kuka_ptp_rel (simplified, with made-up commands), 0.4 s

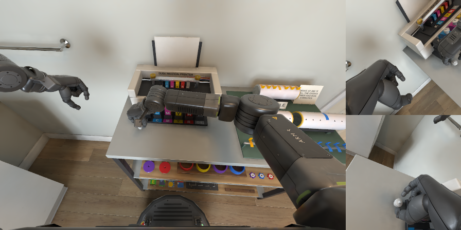R joints 73 5 -90 81 64 -49 13, 449 158 34, 1 0 -100, 40 92 0, 18, tips 15 24 124, 15 70 126, 7 43 74, -10 40 66, -21 39 59. L joints 45 74 -31 117 73 -72 20, 442 343 191, 0 -1 -100, -96 27 0, 21, tips 15 -22 124, 15 -72 126, 7 -44 74, -10 -40 66, -21 -39 59. Torso joints 319. Base. Head 0 50. Camera 80 3 565, 62 0 -78, 0 -100 0

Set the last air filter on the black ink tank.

R: PTP_REL {A1 -1.02, A2 -0.24, A3 -0.36, A4 -0.82, A5 -0.72, A6 0.81, A7 -0.31}
R: GRIP(18.3)
L: GRIP(20.6)
